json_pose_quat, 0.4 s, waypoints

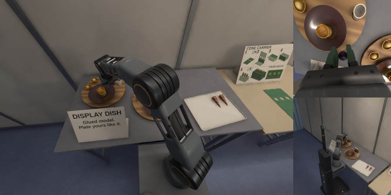R 528 351 164, 31 15 -94, 42 -91 0, 25. Base. Head -4 52. Camera 15 161 650, 61 -5 -79, -8 -100 0
{"arm": {"position": [0.528, 0.351, 0.164], "rotation": [0.038, -0.962, -0.211, -0.169], "gripper": 0.025}, "base": [0.000, 0.000, 0.000], "head": [-0.077, 0.906]}

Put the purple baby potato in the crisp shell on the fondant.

{"arm": {"position": [0.545, 0.437, 0.148], "rotation": [0.050, -0.948, -0.264, -0.171], "gripper": 0.024}}
